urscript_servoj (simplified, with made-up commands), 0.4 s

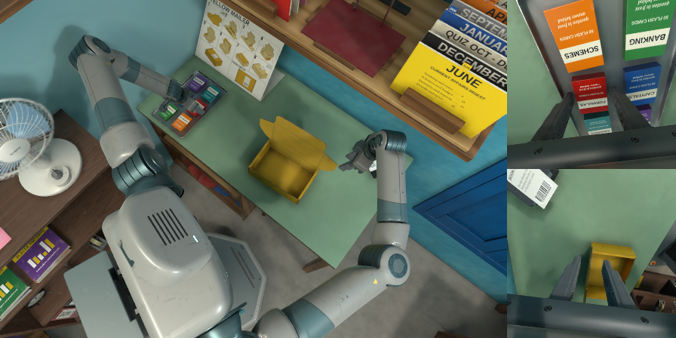R joints 74 6 -73 65 81 -88 -59, 680 64 255, -11 24 -97, -91 -41 0, 40. L joints 22 89 -80 96 43 -19 63, 356 684 23, 32 10 -94, -29 96 0, 68. Torso joints 838. Base. Camera 166 -136 1369, 18 30 -94, 86 -52 0
right: servoj([1.2839, 0.1116, -1.2685, 1.1307, 1.4202, -1.5443, -1.0272])
right: rq_move(176)
left: servoj([0.3766, 1.5461, -1.3913, 1.6786, 0.7523, -0.3258, 1.0956])
left: rq_move(121)
set_torso([0.838])
set_base([0.000, 0.000, 0.0000])

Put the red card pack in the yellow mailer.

right: servoj([1.2839, 0.1109, -1.2685, 1.1292, 1.4206, -1.5444, -1.0280])
left: servoj([0.3785, 1.5422, -1.3903, 1.6743, 0.7635, -0.3282, 1.0843])
left: rq_move(199)
set_base([0.000, 0.000, 0.0004])
